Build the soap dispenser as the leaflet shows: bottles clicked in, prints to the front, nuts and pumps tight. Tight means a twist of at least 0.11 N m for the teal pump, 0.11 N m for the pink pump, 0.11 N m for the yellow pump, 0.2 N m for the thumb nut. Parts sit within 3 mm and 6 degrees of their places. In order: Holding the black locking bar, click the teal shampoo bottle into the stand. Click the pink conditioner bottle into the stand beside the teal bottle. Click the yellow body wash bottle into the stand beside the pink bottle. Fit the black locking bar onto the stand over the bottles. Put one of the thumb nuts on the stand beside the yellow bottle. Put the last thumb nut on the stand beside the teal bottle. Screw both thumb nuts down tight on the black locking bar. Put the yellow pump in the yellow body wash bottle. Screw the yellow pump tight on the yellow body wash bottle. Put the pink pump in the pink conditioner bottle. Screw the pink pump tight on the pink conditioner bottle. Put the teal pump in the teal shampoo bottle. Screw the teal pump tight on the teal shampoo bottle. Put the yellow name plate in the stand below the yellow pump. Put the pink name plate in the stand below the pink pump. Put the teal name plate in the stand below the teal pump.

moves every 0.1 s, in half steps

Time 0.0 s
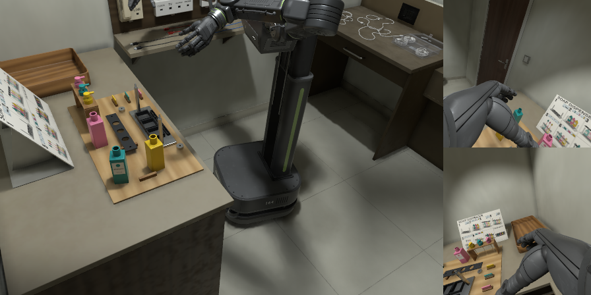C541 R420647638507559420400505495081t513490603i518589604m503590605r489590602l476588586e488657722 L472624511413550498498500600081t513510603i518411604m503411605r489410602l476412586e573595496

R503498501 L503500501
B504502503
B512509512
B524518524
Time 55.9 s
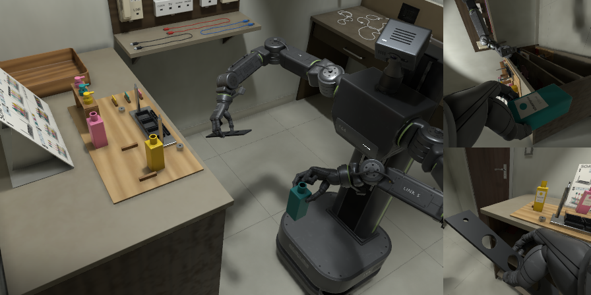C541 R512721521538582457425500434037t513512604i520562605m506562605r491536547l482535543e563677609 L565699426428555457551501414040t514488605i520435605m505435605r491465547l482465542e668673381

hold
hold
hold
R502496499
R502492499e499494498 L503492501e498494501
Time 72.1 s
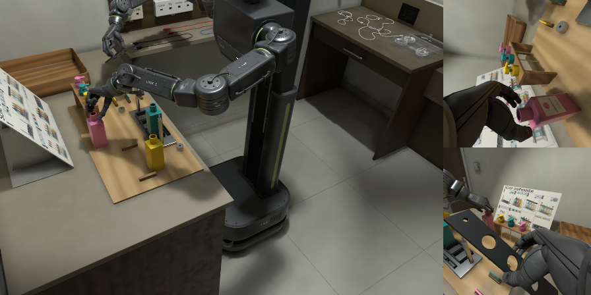C541 R400678588538582456424500435037t513512604i521561605m506561605r491536547l482535543e453634676 L397690501458578453575500434042t512490605i520435605m505435605r492466555l482467550e498646471

Lt500496500i500505500m500505500
Lt500496500i500505500m500505500
Lt500495500i500505500m500505500
Lt500495500i500505500m500505500
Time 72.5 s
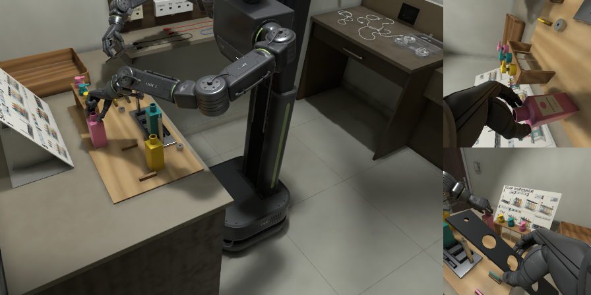C541 R400678588538582456424500435037t513512604i519562605m506561605r491536547l482535543e453634676 L397691501458578453575500434032t513486605i520441605m505441605r492466555l482467550e498647471

L502498499t500495500i500505500m500505500
Lt500494500i500505500m500505500
Lt500494500i500505500m500505500
Lt500494500i500505500m500505500
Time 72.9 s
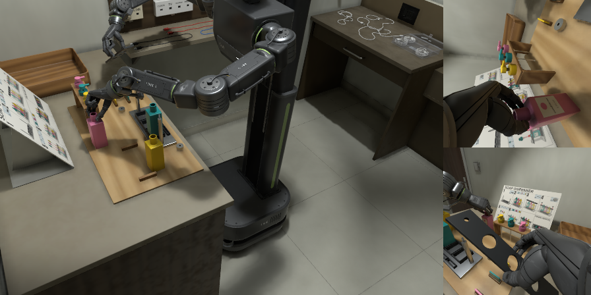C541 R400678588538582456424500435037t514512604i519562605m506561605r491536547l482535543e453634676 L397691501458578453575500434021t513480605i520447606m505446605r492466555l482467550e498647471

Lt500499500m500501500
Lt501490497i500504498m500504498r500500499l501500499
Lt501482494i499507497m500507496r500500497l501500498
Lt502476492i498509496m499510495
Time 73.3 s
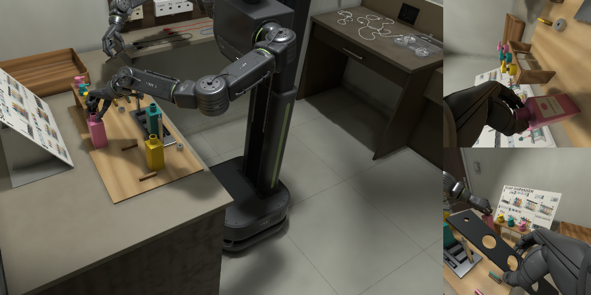C541 R400678588538582456424500435037t514512604i519562605m506561605r491536547l482535543e453634676 L397691501458578453575500434018t513478605i520448605m505448605r492466554l482467549e498647471

Lt502478493l501500498
Li498511496m499511495r500500498l500500498
Lr500500498
L511494504r500500498l500500498
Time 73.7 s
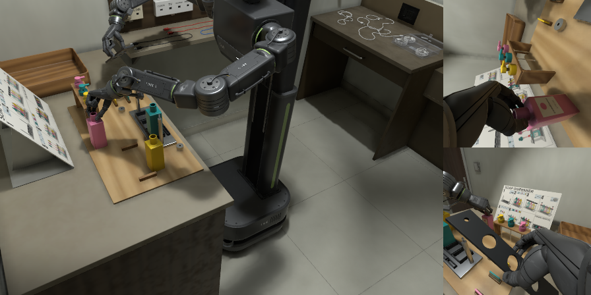C541 R400678588538582456424500435037t514512604i519562605m506561605r491536547l482535543e453634676 L397691501458578453575500434017t513477604i520448605m504448605r492466552l482467547e498647471

L526486512
L548476526500502500500m500510496r500500498l501499498e520486477
L574468540500504500500
L593464553
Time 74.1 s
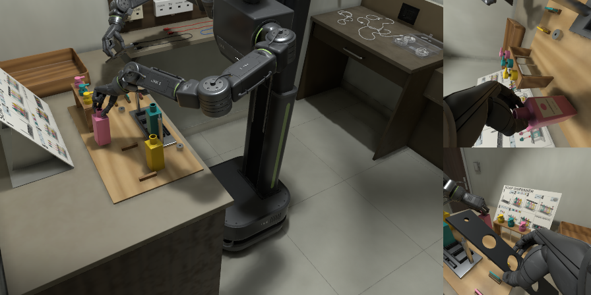C541 R400678588538582456424500435037t514512604i519562605m506561605r491536547l482535543e453634676 L403688504458578453575501433017t513477604i520448605m504448605r492466550l482466545e501646468

L608464562502504499500r500499498l500500498
L615464566
L615468567499504498500
L610476565
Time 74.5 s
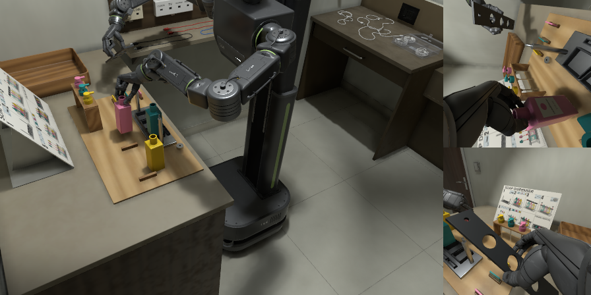C541 R400678588538582456424500435037t514512604i519562605m506561605r491536547l482535543e453634676 L422682515456578454573501432017t513477604i520448605m504448605r492465548l482466543e507645463

L600488557e513500490
L581498546r500499499l500499500e506502495
L559506532
L538506520
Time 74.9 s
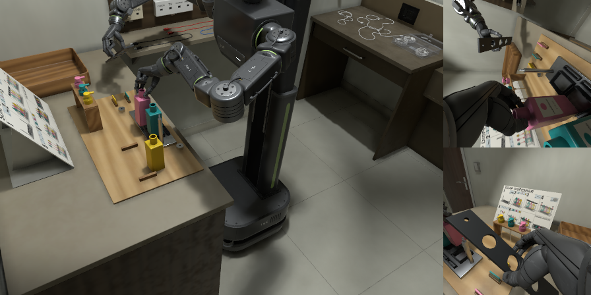C541 R400678588538582456424500435037t514512604i519562605m506561605r491536547l482535543e453634676 L436681524456578454573500431017t513477604i520448605m504448605r492465547l482465543e509646462

L520504510
L509500505502502499500
hold
hold
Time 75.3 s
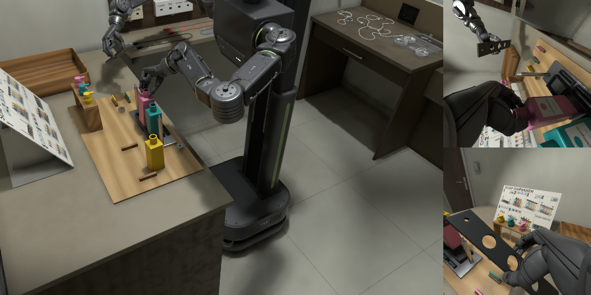C541 R400678588538582456424500435037t514512604i519562605m506561605r491536547l482535543e453634676 L439681525457578455572500431017t513477604i520448605m504448605r492465547l482465543e509646462

hold
hold
Rt501524495i500489498 L502502499503502496500
L502508499505502496500
L504510498506504495500
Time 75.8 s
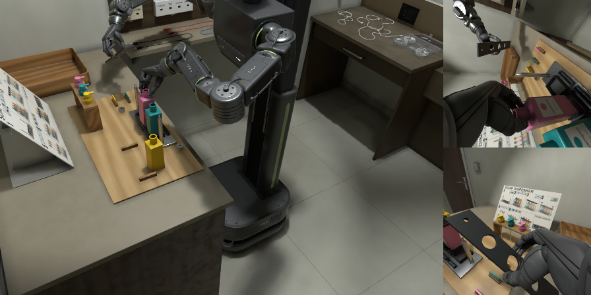C541 R400678588538582456424500435037t513512604i520562605m506561605r491536547l482535543e453634676 L438682525457579456572500430017t513477604i520448605m504448605r492465547l482465543e509646462

L504512498506504495500
L504512500
L503512501
L503512501
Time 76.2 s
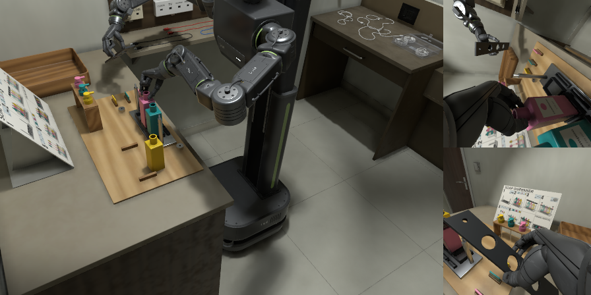C541 R400678588538582456424500435037t513512604i521561605m506561605r491536547l482535543e453634676 L439684525459581459570500429017t513477604i520448605m504448605r492465547l482465543e510647461

L503510501
L504510498
L504508498
L504506498
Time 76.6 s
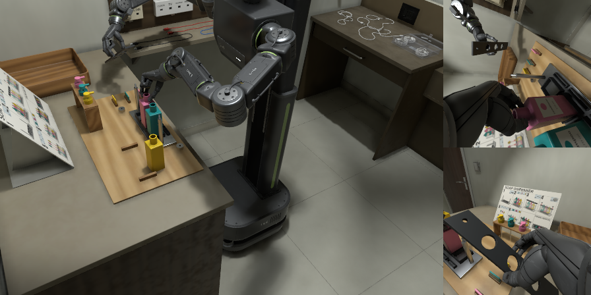C541 R400678588538582456424500435037t513512604i521561605m506561605r491536547l482535543e453634676 L439686525459582459570500429017t513477604i520448605m504448605r492465547l482465543e511649461

Lt501479493r499499500
hold
hold
hold
L503502501
